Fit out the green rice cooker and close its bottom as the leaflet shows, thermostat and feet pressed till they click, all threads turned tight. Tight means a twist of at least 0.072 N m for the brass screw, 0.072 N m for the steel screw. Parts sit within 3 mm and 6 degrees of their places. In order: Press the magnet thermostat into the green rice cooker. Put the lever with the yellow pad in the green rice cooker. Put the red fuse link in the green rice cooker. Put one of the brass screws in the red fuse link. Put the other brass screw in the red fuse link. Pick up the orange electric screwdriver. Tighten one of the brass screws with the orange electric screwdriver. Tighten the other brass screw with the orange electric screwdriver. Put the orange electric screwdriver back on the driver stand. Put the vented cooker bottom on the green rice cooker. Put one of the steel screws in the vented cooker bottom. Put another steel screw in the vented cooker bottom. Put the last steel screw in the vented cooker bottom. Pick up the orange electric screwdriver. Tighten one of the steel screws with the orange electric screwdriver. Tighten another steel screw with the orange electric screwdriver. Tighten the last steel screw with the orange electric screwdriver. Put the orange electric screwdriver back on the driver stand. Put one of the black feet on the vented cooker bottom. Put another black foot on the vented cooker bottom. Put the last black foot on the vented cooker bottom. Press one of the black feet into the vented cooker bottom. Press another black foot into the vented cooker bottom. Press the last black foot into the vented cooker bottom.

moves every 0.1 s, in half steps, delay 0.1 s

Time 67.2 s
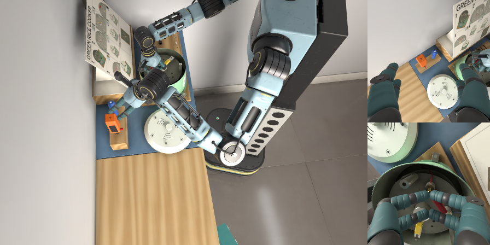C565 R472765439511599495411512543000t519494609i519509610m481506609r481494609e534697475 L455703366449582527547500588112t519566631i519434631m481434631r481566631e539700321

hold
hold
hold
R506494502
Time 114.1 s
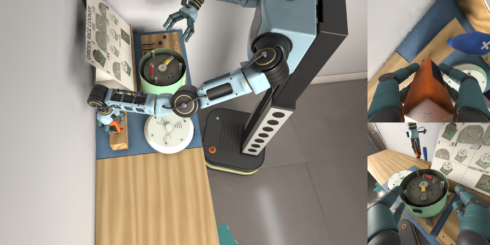C565 R497740479445545430424508565099t519442631i519558631m481558631r481442631e604725516 L432759369500600500561500579031t519524631i519477631m481477631r481523631e507693359

R517488517496478522500 Lt500492497i500514495m500514495r500486495
Lt500477489i500536479m500536479r500464479
R505496506 Lt500466477i500550457m500550457r500451458
R503498502 Lt500465476i500550454m500549454r500451454
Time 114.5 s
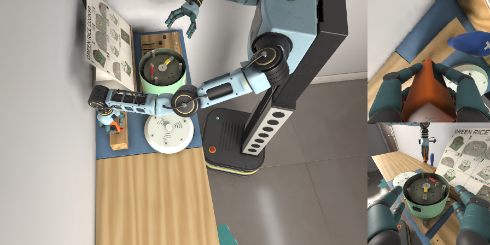C565 R500738481448538423417500556099t519442631i519558631m481558631r481442631e605724517 L432760368500600500561500579020t519518629i519482630m481482630r481518630e507693359

Lm500548455
Lt499467478r500452455
Lm500548456
Lt498468479
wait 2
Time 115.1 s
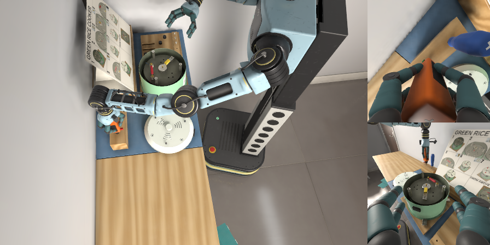C565 R500738481449538423417500555099t519442631i519558631m481558631r481442631e605724517 L432760368500600500561500579018t520516628i519482630m481483630r481517630e507693359

hold
hold
L504496501
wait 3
L504478501
L504458501
L504426501
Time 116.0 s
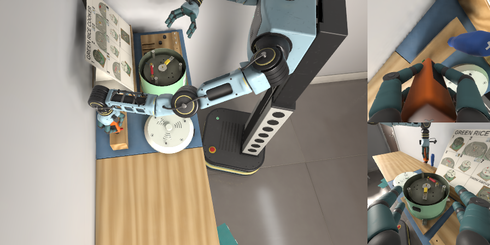C565 R500738481449538423417500555099t519442631i519558631m481558631r481442631e605724517 L432760368500600500561500579018t519517628i519483630m481483630r481517630e508693359

L506402505500502500500
L513388519500506500500
L525388540501512498500
L540400568501518498500e502494487
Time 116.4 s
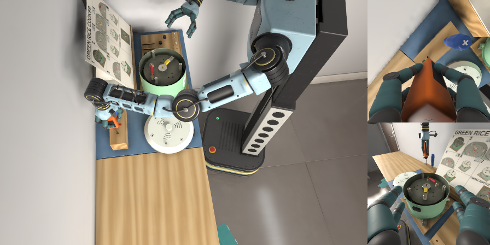C565 R500738481449538423417500555099t519442631i519558631m481558631r481442631e605724517 L432747369500600499562501579018t519517628i519483630m481483630r481517630e508692355

L553416590501524498500e504502495
L563430605501528498500e501506506
L565438611501530498500
L565442614501530498500e495500521
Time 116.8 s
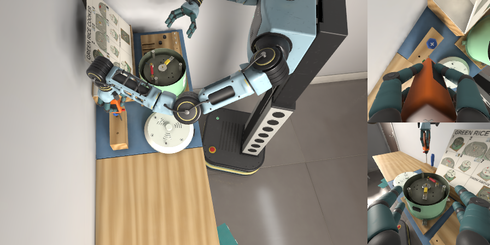C565 R500738481449538423417500555099t519442631i519558631m481558631r481442631e605724517 L439733381500600500570500571018t519517628i519483630m481483630r481517630e509693353

L565442614501530498500e487482518
L565442614501530498500e481466516
L567442613501532498500e475452517
L568448614501534498500e475448521
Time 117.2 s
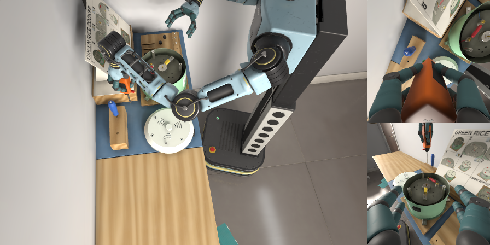C565 R500738482449538423417500555099t519442631i519558631m481558631r481442631e605724517 L448725399500600500581500559018t519517628i519483630m481483630r481517630e508691355

L567456615501536498500e474440526
L568472614501540498500e474440533
L567490608501544498500e479452539
L562508599501546498500t499468480i501549454r501452455e487472542
